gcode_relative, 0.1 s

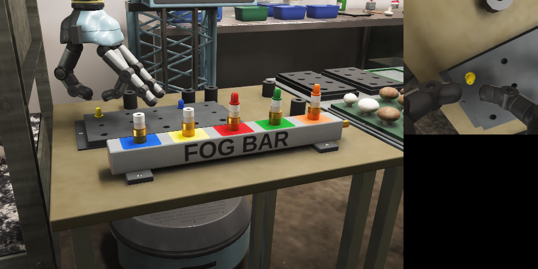R 603 -300 56, 0 0 -100, 44 90 0, 20, tips 0 -23 158, 30 123 158, 0 20 161, -30 125 157. Camera 1384 -299 293, -89 25 -39, 27 96 0

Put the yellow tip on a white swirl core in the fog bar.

G91 G1 X0.0 Y-0.2 Z-2.6 A0.0 B0.0 C0.0 S20.4
